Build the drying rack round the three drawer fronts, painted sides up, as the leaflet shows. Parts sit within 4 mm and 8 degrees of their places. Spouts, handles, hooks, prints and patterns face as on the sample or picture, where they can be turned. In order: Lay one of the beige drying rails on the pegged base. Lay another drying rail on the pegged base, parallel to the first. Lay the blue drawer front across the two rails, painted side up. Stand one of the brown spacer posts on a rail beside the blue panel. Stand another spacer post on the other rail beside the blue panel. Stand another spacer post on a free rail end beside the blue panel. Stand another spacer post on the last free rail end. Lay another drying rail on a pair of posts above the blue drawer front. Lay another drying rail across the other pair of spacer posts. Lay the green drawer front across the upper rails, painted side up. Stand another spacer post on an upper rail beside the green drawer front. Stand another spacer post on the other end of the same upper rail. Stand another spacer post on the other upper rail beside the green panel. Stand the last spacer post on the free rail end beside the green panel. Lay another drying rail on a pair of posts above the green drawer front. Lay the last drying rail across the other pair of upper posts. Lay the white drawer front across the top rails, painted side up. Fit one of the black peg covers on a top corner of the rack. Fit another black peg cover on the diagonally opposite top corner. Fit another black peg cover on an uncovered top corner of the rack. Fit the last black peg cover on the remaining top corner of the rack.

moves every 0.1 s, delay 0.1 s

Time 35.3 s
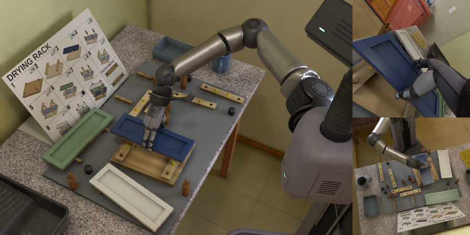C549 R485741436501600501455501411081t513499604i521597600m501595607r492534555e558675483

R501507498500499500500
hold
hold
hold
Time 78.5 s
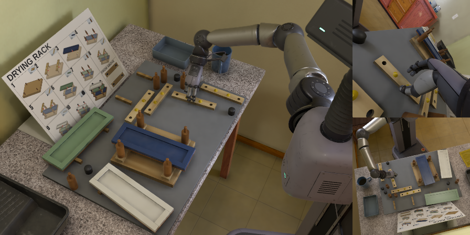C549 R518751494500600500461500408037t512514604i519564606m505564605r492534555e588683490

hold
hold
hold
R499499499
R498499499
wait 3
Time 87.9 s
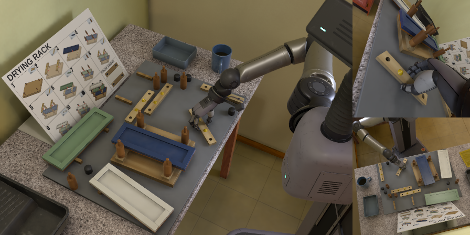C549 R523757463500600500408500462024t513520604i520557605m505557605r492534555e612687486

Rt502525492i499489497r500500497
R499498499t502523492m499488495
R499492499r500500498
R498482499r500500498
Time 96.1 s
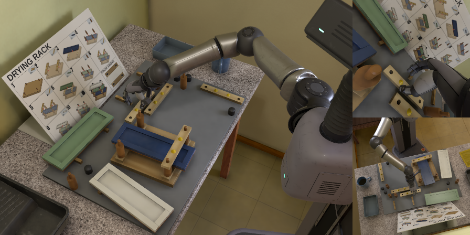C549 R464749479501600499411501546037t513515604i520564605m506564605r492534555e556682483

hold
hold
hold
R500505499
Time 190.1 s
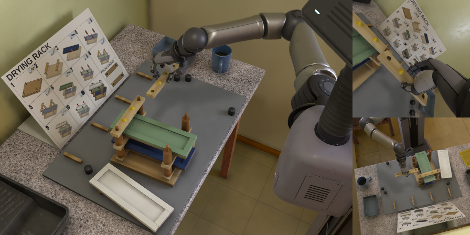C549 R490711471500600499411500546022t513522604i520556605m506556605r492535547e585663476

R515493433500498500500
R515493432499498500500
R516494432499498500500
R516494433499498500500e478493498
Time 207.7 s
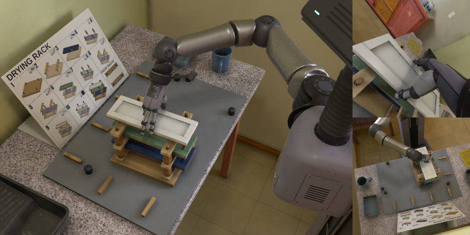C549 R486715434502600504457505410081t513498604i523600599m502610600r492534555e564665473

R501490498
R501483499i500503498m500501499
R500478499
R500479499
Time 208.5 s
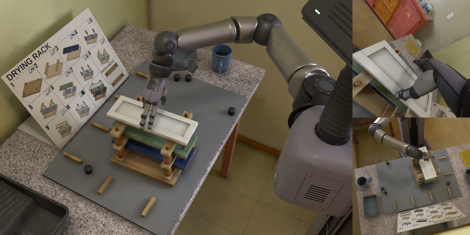C549 R486708434502600504457505410081t513499604i521602598m502611599r492534555e564664473

Rt500502500i499498501m502492503
R501494499t499511500i499477508m503468507
R501487499t499513500i500475507m502468505
R507482503500503500500t500509500i500481504m501478502
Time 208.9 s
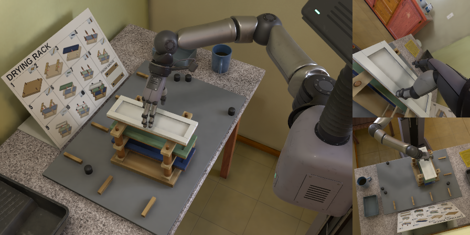C549 R486707434502600504457505410072t513505605i520589604m505591605r492534555e564664473

R514482509500506500500t500507500i500486500m500489500
R527490518500511500500i500487500m500488500
R539501526499515500500i500488500m500488500
R548510532499519501500i500495500m500493500
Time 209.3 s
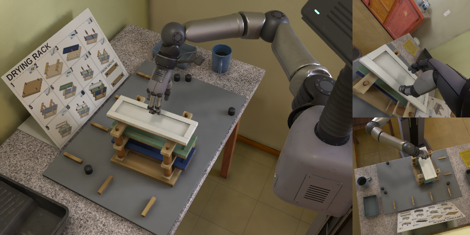C549 R491703438502600504450505413043t513514604i520568605m505571605r492534555e569662474

R552514535499521501500i500497500m500495500
R553517535499522501500t500503500m500499500
R553519535499521500500t500499500i500499500
R549520532499520500500t500499500m500499500
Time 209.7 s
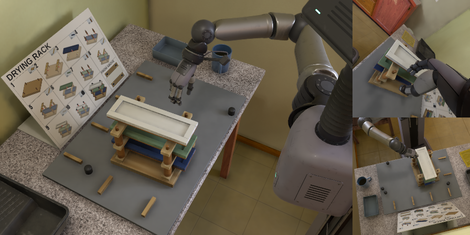C549 R508707449501600502431503427037t513516605i520564605m505565605r492534555e591665476

R542520528500517500500t500499500
R537522524500515500500
R534526523500514500500
R535531524499514500500e540501482
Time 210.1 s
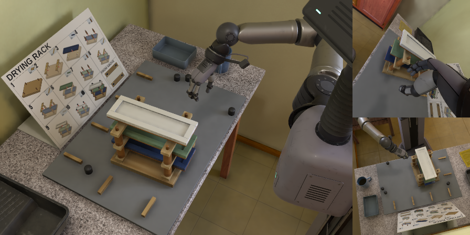C549 R522714459501600501419502442037t513514605i520564605m505564605r492534555e610668472

R538536527500516500500
R541540528500517500500
R543542529500517501500
R543542530500517501500
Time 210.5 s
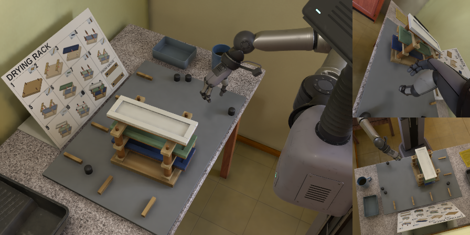C549 R534726467501600500410501457037t513514605i520564605m505564605r492534555e623668466

R543542530500518501500
R539542527500516500500
R532541522500514500500
R522536514500509500500
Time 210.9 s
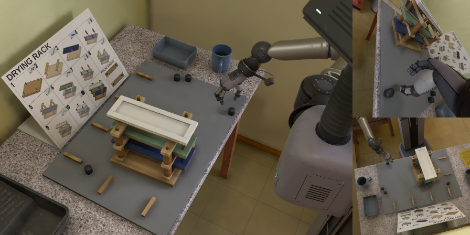C549 R547740477500600500403500475037t513514605i520564605m505564605r492534555e632669459

R512530508
R504520503
hold
hold
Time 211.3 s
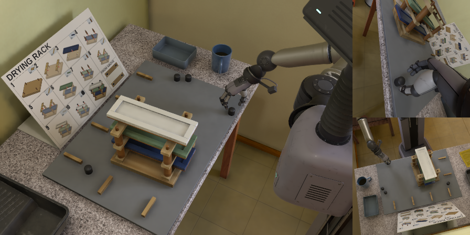C549 R552749480500600500402500481037t513514605i520564605m505564605r492534555e633670458

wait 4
R499500499
R498500500
hold
hold
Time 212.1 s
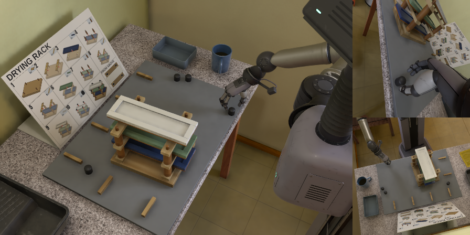C549 R552750480500600500402500481037t513514605i520564605m505564605r492534555e632670458

hold
R500506499
R500513499
R499518500
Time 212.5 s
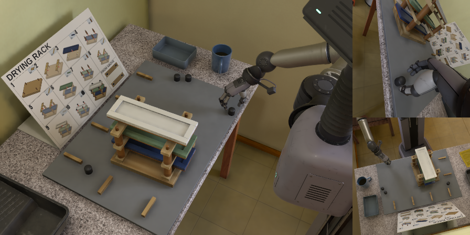C549 R551750480500600500402500481037t513514605i520564605m505564605r492534555e632670459

R499519500
R499513500
hold
hold
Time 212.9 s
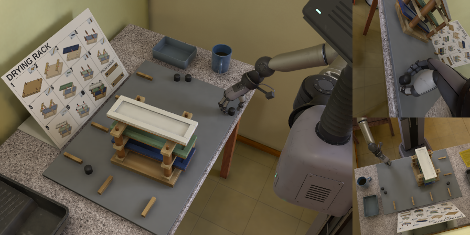C549 R551756480500600500402500481037t513514605i520564605m505564605r492534555e630672460

R499500499
R499500499
hold
Rt500505500i500495500m500495500
hold
Rt500505500i500495500m500495500
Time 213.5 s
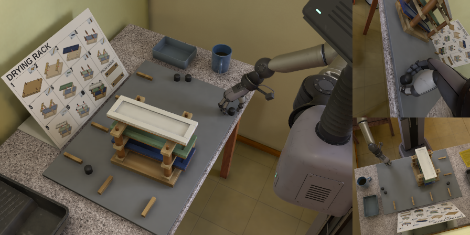C549 R551757480500600500402500481035t513515605i520563605m505563605r492534555e629672461

Rt500504500i500495500m500495500
Rt500504500i500495500m500495500
Rt500504500i500495500m500495500
Rt500505500i500495500m500495500
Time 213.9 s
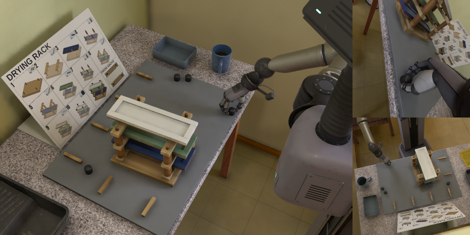C549 R551757480500600500402500481023t513521605i520556605m505556605r492534555e629672461

Rt500500499i499500500m500495500
Rt500505499i499498499m500498499
Rt501515496i499493498m500495497r500500498
Rt502523493i499489497m500492496
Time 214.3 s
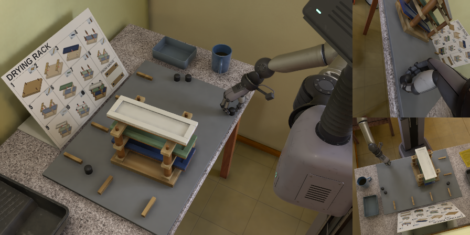C549 R551756480500600500402500481020t513521605i520554605m505553606r492534555e629672461

Rt502517495i499492498m500493497r500500497
R499495499t502517495i499491497m499492497
R499488499i498490497r500500498
R494477496t502518494r500500498
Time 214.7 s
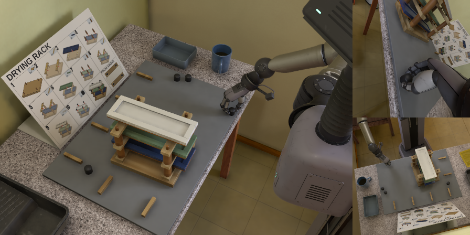C549 R551756480500600500402500481017t512524604i520554605m505553605r492534552e629672461

R486466492m500492497r500500498
R476460486500501500500t502519494r500500498
R467459481i499489497r500500498
R462461477500502500500t502519493i499489496m500491496r500501498
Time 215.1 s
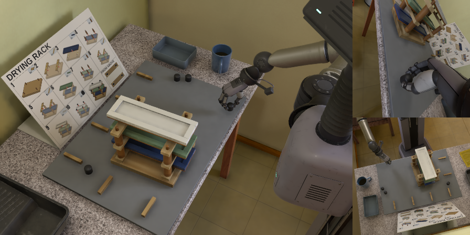C549 R548747478500600500402500481017t512524604i520554605m505553605r492534550e631669460

R460463475t502520493
R461463473i498489496
R462463471500502501500t503521493r500501499
R463463469i498488496
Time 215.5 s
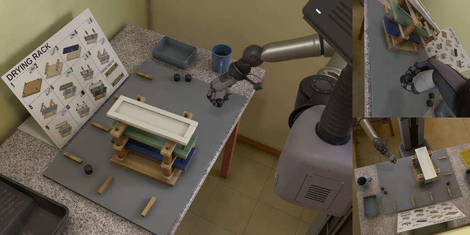C549 R536735471500600500402500482016t512524604i520554605m505553605r492535548e626667463

R464463468500502501500
R466463467t503522492m500490496r499501499
R467463466
R468463464499502501500t503523492
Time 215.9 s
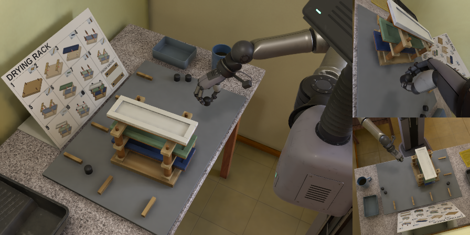C549 R524723461499600500401499484016t512524604i520553605m505553605r492536547e620667467

R469463463t503523491i498487496m499489495
R470466461500502501500
R471471460
R471477456500502500500
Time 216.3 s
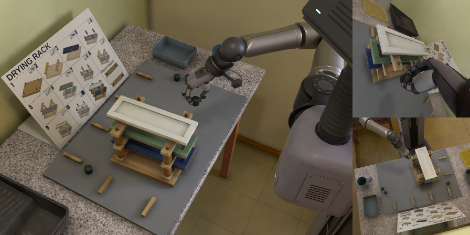C549 R514712450498600500401498486016t512525604i521554606m505553605r491536546e610667472

R471484452
R471490448500502501500
R471494444500502501500
R473497442500502501500
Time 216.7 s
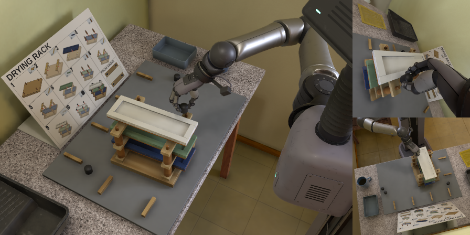C549 R505706435499600500401499488016t512525604i521554606m505553605r491536546e593665476

R475499440e432496494
R479502446499502501500e439500490
R485507456
R490512470
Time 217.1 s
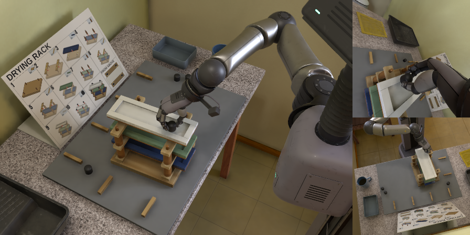C549 R496705417498600500401498490016t512525604i521554606m505553605r491536546e572664475

R496516484
R498515493
R500510497
hold
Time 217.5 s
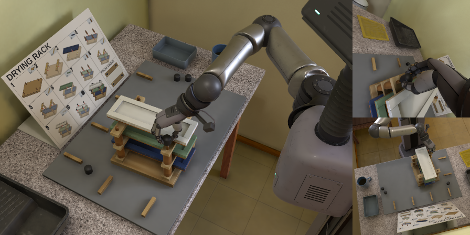C549 R493710410497600499400497491016t512525604i521554606m505553605r491536546e564665473

hold
hold
hold
R500499499501500500500
R500500499
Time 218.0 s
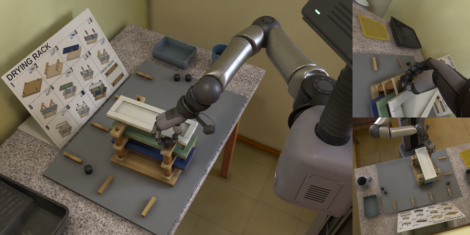C549 R494711410497600499400497491016t512525604i521554606m505553605r491536546e564666473

R500501500500500501500
R501503500498500502500t504522492i497486495
R501505500
R501507500
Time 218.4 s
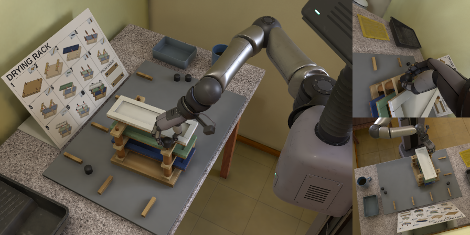C549 R494712410496600499401496491016t513525604i520554606m505553605r491536546e564666473

R501508499
R500509499500500501500
R500510499
R500510499
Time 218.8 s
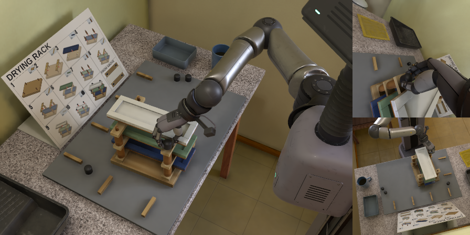C549 R494714410495600498401495491016t514524604i519554606m505552605r491536546e565667474

R500509499
R500508499
R500506499t501522492
hold
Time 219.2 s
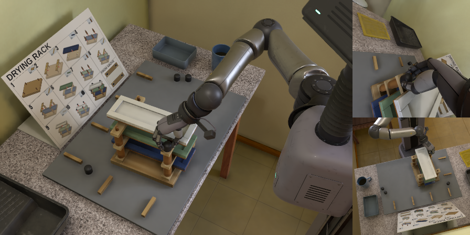C549 R494717410494600498401494491016t514524604i519554606m505552605r491536546e565668474

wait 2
R500503499t501511497i499493498m500495498
R500502499t501500500i500500501m500499500
Rt500499500i500502500m500501500
Rt500498500i500503500m500503500
R500501499t500497500i500503499m500504500
R500498499t500493500i500507500m500509500r500499502
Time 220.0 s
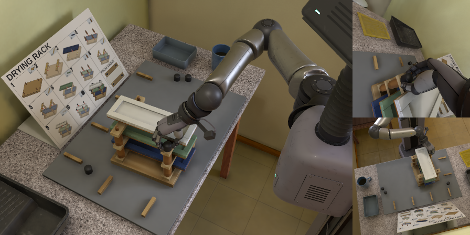C549 R494717410495600498401494491022t513522604i519557606m505555605r491536546e565668474

R500491499t500493500i500507500m500508500r500499504
R500482499r500499504
R500468500r501499505
R500457502500501500500t499499500r501499504e504484501
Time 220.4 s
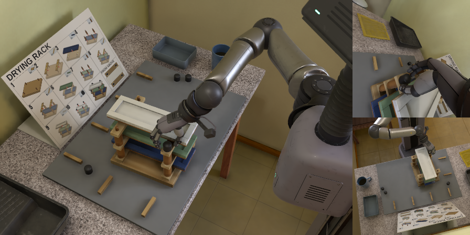C549 R494714410495600498401495491036t513515604i519564606m505563605r491535550e565667474

R501459513500503500500r500499504e512488503
R502470527500506499500
R504483545501509499500
R504492557501511499500
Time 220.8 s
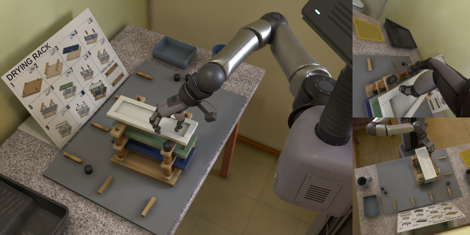C549 R494702415495600498400495495037t512514604i519564606m505563605r491534555e568663474

R505497564501512499500
R505500564500513499500
R504501556500512499500
R503503547500510500500
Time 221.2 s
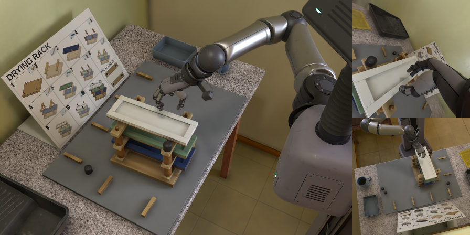C549 R496701436496600499400496508037t512514604i519564606m505563605r491534555e582663476

R502508542501508500500
R503514544501509499500
R503520550501510499500
R504525556500511499500
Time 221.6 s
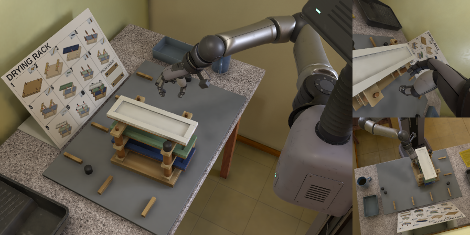C549 R497704450496600499402497518037t512514604i519564606m505563605r491534555e590664476

R504528561500512499500
R505529562500512499500
R504528563501512499500
R504529563501513499500
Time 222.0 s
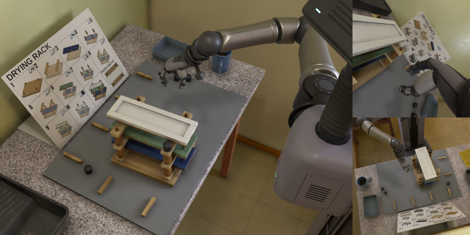C549 R498713470498600499405498531037t512514604i519564606m505563605r491534555e595666476

R504528563501513499500
R504529563501513499500
R505529563501512499500
R505529563500512499500
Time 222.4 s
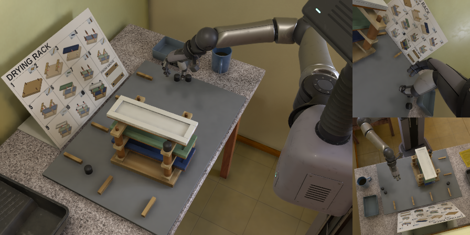C549 R499723491499600500410499544037t512514604i519564606m505563605r491534555e595667476

R505528563500512500500e485507500
R504528562500512500500e480509501
R504528559501512500500e477511501
R503528554501511499500
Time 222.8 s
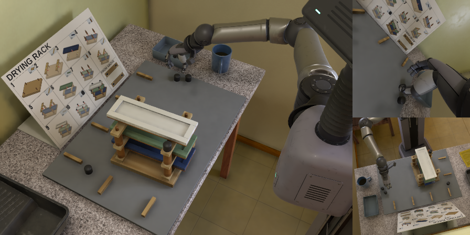C549 R501732511499600500417500555037t512514604i519564606m505563605r491534555e591669476

R503532539501508499500
R502537524501505500500
R501535511
R501529504
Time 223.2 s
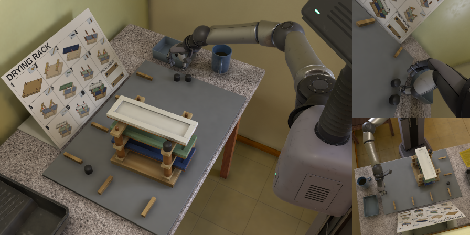C549 R502743524500600500422500562037t512514604i519564606m505563605r491534555e583672476

R500518500
hold
hold
hold
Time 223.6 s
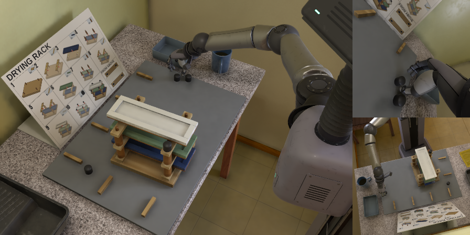C549 R502750524500600500422500563037t512514604i519564606m505563605r491534555e580675476

R500499499
hold
R500502499
R500509499
R500515499
R500519499
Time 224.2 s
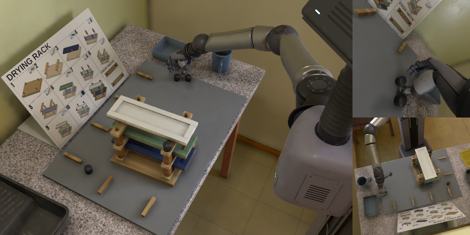C549 R502751524500600500422500563037t512514604i519564606m505563605r491534555e579675476

R500516499
R500510499
hold
R501501499
